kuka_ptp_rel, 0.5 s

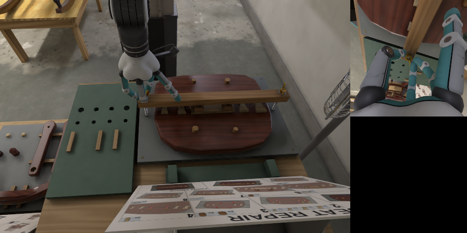R joints -1 40 118 0 22 36, 502 7 967, 0 0 -100, 82 -57 0, 23, tips 0 -21 147, 99 -32 140, 15 13 146, 4 17 142, -98 -32 140. Torso joints 868. Base. Camera 958 70 1435, -61 4 -79, 6 100 1

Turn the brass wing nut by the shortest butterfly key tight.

PTP_REL {A1 0.10, A2 -0.07, A3 0.16, A4 -0.62, A5 0.54, A6 -0.61}
GRIP(7.5)
SET_little({little_x 1.1, little_y 0.5, little_z 0.8})
